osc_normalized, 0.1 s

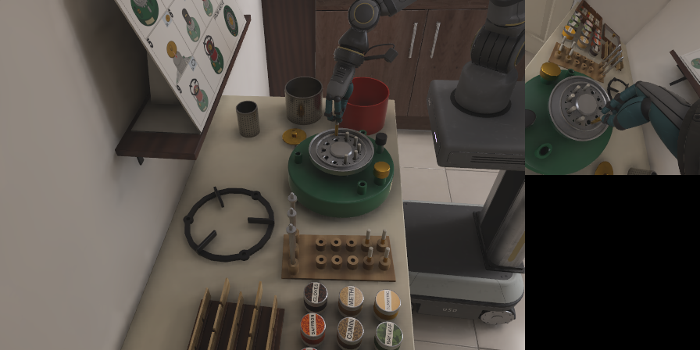R 431 230 173, 0 0 -100, 49 87 0, 0, tips 13 32 105, 20 44 106, 5 46 105. Base. Camera 427 1001 775, 17 -68 -71, -98 -16 -9

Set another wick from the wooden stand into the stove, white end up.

[0.003, 0.007, -0.027, 0.000, 0.000, 0.000, 1.00, 0.000, 0.000, 0.000, 0.000, 0.000, 0.000, 0.000, 0.000, 0.000, 0.000, 0.000, 0.000]
